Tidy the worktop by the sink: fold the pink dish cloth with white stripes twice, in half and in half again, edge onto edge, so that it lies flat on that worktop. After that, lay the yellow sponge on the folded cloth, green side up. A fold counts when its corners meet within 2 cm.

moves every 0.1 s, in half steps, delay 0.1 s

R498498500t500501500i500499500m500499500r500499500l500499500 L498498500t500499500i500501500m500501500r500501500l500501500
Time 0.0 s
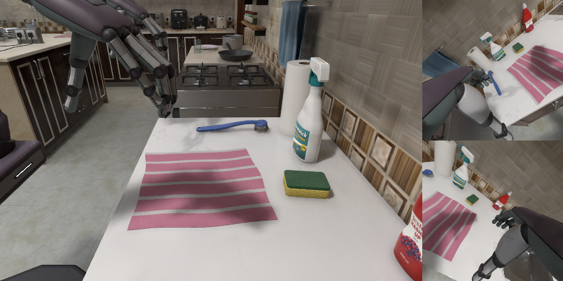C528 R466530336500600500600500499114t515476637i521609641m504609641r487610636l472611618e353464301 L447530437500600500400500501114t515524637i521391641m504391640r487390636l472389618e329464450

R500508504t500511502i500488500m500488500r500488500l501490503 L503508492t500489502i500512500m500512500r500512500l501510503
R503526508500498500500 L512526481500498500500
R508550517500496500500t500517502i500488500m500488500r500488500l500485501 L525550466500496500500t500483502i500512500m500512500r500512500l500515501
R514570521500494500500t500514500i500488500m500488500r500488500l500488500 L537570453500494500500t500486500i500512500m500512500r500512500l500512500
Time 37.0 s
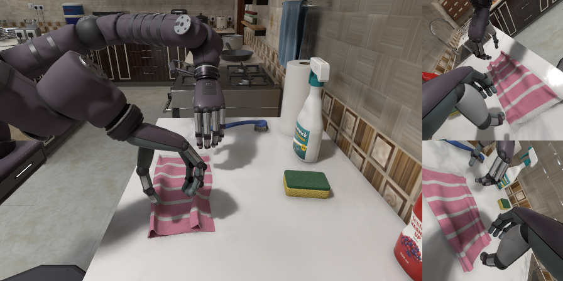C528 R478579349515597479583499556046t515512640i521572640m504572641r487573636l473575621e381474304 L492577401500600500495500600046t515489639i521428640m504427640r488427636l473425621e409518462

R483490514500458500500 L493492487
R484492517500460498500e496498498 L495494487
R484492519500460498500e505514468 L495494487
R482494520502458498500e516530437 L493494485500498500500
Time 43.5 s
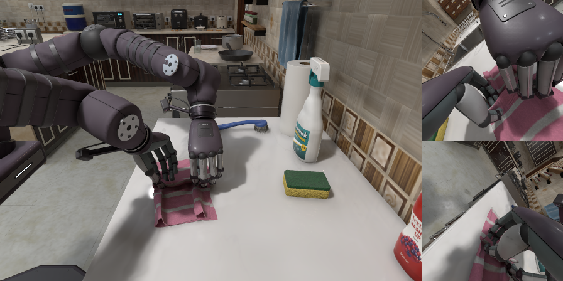C528 R467594377527596505494497600000t515532640i521548641m504545642r487543636l473545621e402506283 L491594378500600500494500600002t515475638i520458639m504457639r488458636l473455621e415524453

Rt504536485 Lt503469490i498514493m500507496
Lt503471490m500508496
Li499516492
Lt504470490i499517492m501509497
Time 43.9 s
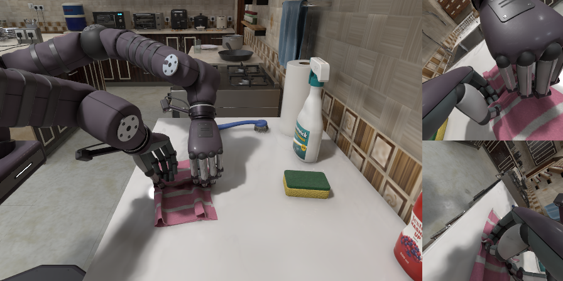C528 R467594377526596505494497600000t513533640i517548640m503545642r487543636l473545621e402506283 L491594378500600500494500600000t514472638i519457640m503458639r488458636l473455621e415524453

Lt504470489
Lt504469489i499518491
Lt504468488
R498502498 L498502502
R498484498 L496484502m502508495
R498462498 L496462502
R498438498 L498438500t503468488
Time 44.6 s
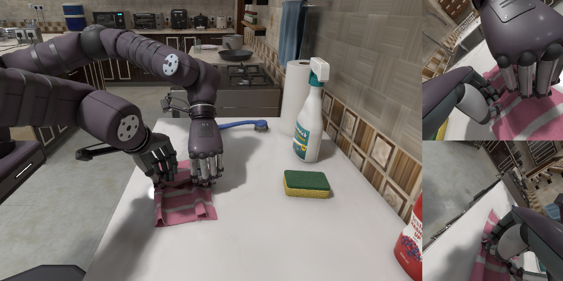C528 R467594377526596504494497600000t513533640i517548640m503545642r487543636l473545621e402505283 L491594378500600500494500600000t515472639i521457640m503459640r488458636l473455621e415524453

R499422494t504528489i503487494m502489494 L499422494
R500420484t504521493i503491496m502491495 L501420486496500500500
R505422470t503518494i502492497m501492496 L505422472490500499500e501490486
R509422451 L510424455480500498500
